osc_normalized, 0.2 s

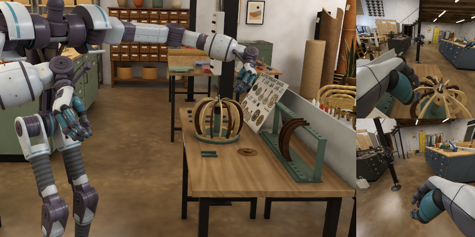R 607 -224 1063, 53 25 -81, 44 -90 0, 15, tips 21 40 154, 33 75 155, 9 75 155. L 549 718 1060, -13 -58 -80, -90 41 -15, 14, tips 21 -40 153, 33 -75 155, 9 -75 154. Base. Camera 1551 -808 1437, -65 70 -29, 73 68 2

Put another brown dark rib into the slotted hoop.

[0.000, 0.000, 0.000, 0.000, 0.000, 0.000, 0.76, 0.000, 0.000, 0.000, 0.000, 0.000, 0.000, 0.000, 0.000, 0.000, 0.000, 0.000, 0.000, 0.000, 0.000, 0.000, 0.76, 0.000, 0.000, 0.000, 0.000, 0.000, 0.000, 0.000, 0.000, 0.000, 0.024, -0.039, 0.020]
